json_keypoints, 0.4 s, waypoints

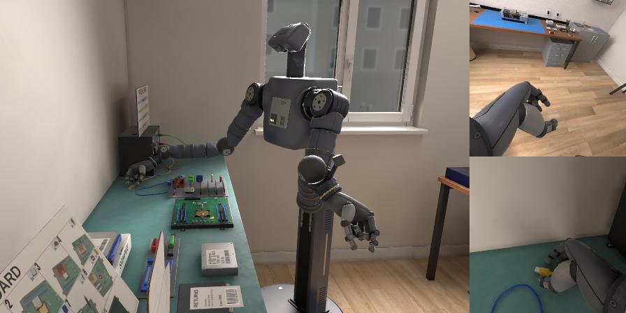R 603 -489 24, 48 58 -67, 77 -64 0, 17, tips 15 25 124, 15 69 125, 7 43 74, -10 40 66, -22 39 59. L 339 647 170, 37 62 -70, 92 -34 19, 17, tips 15 -24 124, 15 -69 125, 6 -43 74, -9 -40 65, -22 -39 59. Base. Camera 980 1168 577, -48 -84 -25, -87 49 1
{"right": {"points": [545.8, -557.7, 104.1, 588.6, -477.0, 24.2, 617.1, -500.4, 24.3], "thumb": [15.2, 24.5, 124.4], "index": [15.2, 69.4, 125.2], "middle": [6.6, 43.2, 73.7], "ring": [-9.6, 40.5, 65.6], "little": [-21.7, 39.4, 59.1]}, "left": {"points": [295.0, 572.7, 253.4, 356.1, 640.4, 173.3, 322.0, 652.8, 166.3], "thumb": [15.2, -24.4, 124.3], "index": [15.2, -69.5, 125.3], "middle": [6.1, -43.0, 73.7], "ring": [-9.4, -39.6, 65.5], "little": [-21.5, -38.7, 59.3]}, "base": [0.0, 0.0, 0.000]}

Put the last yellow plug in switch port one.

{"right": {"points": [545.6, -557.8, 94.4, 588.5, -477.3, 14.4, 616.9, -500.8, 14.5], "thumb": [14.8, 24.1, 124.3], "index": [15.0, 69.1, 125.1], "middle": [6.6, 43.3, 73.9], "ring": [-9.6, 40.6, 65.1], "little": [-21.5, 39.7, 58.4]}, "left": {"points": [294.6, 572.7, 253.6, 355.9, 640.4, 173.6, 321.4, 652.9, 166.5], "thumb": [15.2, -24.5, 124.3], "index": [14.9, -69.8, 125.6], "middle": [6.6, -43.2, 73.1], "ring": [-9.5, -39.7, 64.7], "little": [-21.4, -38.7, 59.4]}}
